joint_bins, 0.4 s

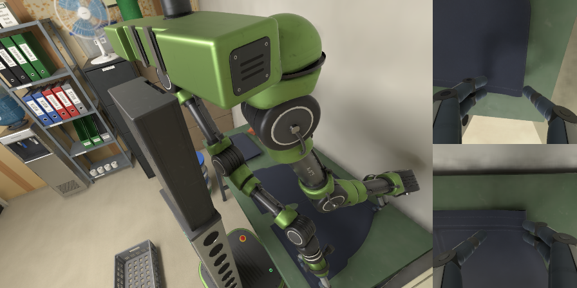R joints 23 19 60 40 -86 70, 564 -348 49, 9 -2 -100, -17 -99 0, 60, tips 0 -39 145, 12 38 147, -12 38 147. L joints -85 24 51 12 -36 154, 129 -364 44, 8 -2 -100, -21 -98 0, 60, tips 0 39 146, 12 -38 147, -12 -38 147. Torso joints 773. Base. Camera -188 -452 935, 36 69 -63, 79 -58 -18

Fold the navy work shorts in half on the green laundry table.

132 134 116 130 132 124 92 128 134 128 128 123 128 128 123 128 128 137 110 132 134 125 90 128 122 127 128 133 128 128 133 128 128 128 128 128
